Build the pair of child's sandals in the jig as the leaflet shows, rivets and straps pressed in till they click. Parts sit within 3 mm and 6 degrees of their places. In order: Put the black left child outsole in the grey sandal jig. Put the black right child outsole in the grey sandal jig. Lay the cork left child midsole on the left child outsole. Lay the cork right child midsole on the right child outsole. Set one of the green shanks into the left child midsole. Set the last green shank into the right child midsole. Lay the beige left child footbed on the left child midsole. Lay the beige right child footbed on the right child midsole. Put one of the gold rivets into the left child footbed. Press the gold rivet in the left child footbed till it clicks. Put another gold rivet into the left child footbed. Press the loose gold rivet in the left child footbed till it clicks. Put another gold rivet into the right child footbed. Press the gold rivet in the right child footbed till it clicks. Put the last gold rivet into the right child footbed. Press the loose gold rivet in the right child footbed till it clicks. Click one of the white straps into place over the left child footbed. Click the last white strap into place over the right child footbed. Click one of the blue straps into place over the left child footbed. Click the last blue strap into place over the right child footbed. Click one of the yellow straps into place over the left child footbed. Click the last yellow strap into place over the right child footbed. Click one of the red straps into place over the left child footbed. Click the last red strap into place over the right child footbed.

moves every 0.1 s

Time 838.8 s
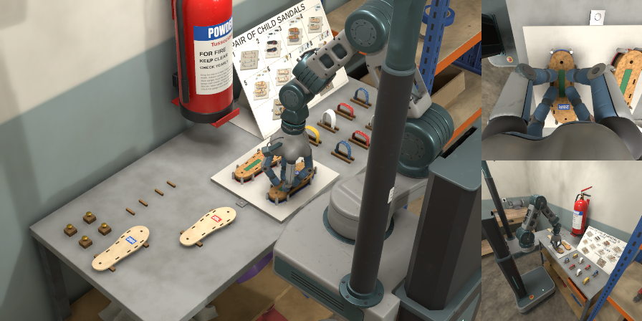C539 R530800596493599493497507600026t500477657i523500657m500523657r477500657e569677577

R496484497500499499500
R486484491500494499500
R474488484501488499500
R465494479502484499500
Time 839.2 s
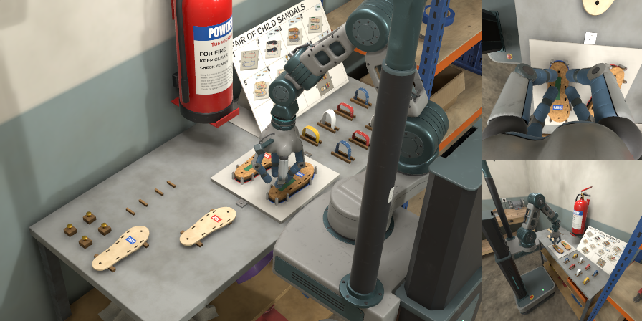C539 R522793591495600493486506599026t500477657i523500657m500523657r477500657e569674574

R462498476502482499500e475506495
R468501480501485499500e478507496
R478502486501490499500
R489501493
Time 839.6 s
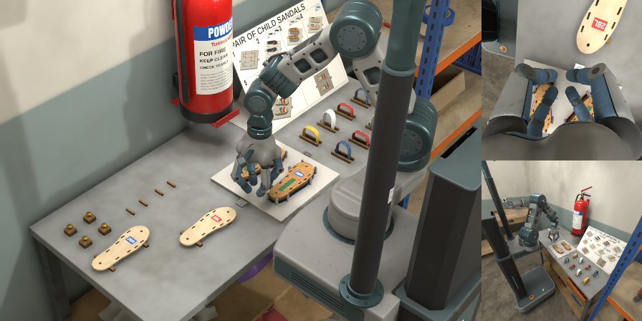C539 R510794584498600494467505594026t500477657i523500657m500522657r477500657e559676573

hold
hold
R500500500
Ri500500501m500501500r499500500
Rt500490504i515500505m500510504r486500504
